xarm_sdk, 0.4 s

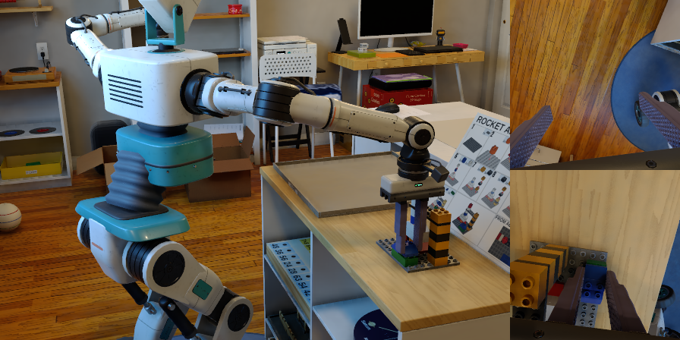R 204 -703 50, 1 0 -100, -89 45 -1, 31. L 383 503 238, 0 0 -100, 0 -100 0, 128. Base. Camera -853 -1387 640, 63 71 -32, 74 -67 -3
right.set_servo_cartesian([204.0, -703.3, 50.3, -179.7, 0.4, -116.8])
right.set_gripper_position(203)
left.set_servo_cartesian([382.7, 503.3, 238.3, 180.0, 0.0, 0.2])
left.set_gripper_position(850)
base.move(0.0, 0.0, 0.0)

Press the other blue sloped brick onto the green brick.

right.set_servo_cartesian([204.3, -702.9, 39.7, -179.7, 0.5, -116.7])
right.set_gripper_position(0)
